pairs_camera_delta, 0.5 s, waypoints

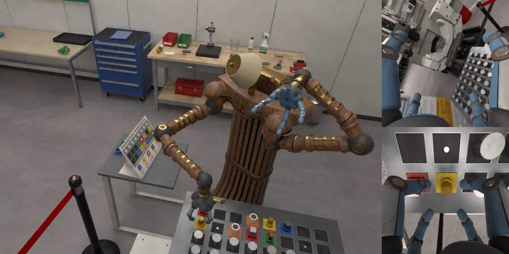R 59 494 1579, -4 79 61, -84 30 -45, 90, tips 0 -54 179, 55 0 179, 0 55 179, -54 0 179. L 377 -52 1228, -59 67 -45, -74 -23 63, 195, tips 0 110 179, 110 0 179, 0 -110 179, -110 0 179. Base. Camera 2346, 3 -79 -61

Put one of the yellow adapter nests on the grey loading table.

R: position x=+5 y=+12 z=+5 rotation rx=-0.5 ry=+0.2 rz=+0.0 grip=-1 thumb thumb_x=+0 thumb_y=+0 thumb_z=+0 index index_x=+0 index_y=+0 index_z=+0 middle middle_x=+0 middle_y=+0 middle_z=-1 ring ring_x=+0 ring_y=+0 ring_z=+0 | L: position x=-1 y=+0 z=+0 | base forward=+0 left=+0 turn_left=+0.0
